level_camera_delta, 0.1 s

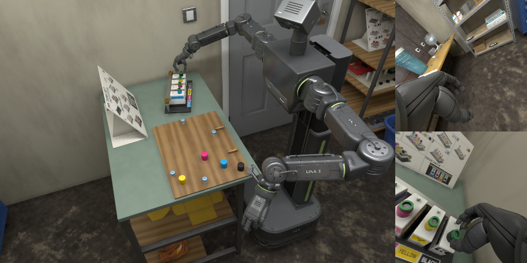R -175 980 1589, 0 100 0, -98 0 19, 31, tips 12 17 105, 21 61 106, 5 60 105, -8 35 49, -18 34 45. L 109 896 503, 0 100 0, 61 0 80, 39, tips 13 -13 105, 20 -65 106, 6 -65 105, -9 -34 56, -18 -33 50. Base. Camera 1127, -5 69 72, 100 7 0

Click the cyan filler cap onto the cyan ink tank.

R518488443500487500522t501490499i499512499m500512500r500498505l500500503 L500500500500500500501t500500500i500500500m500499500r500500500l500500499 B500500500
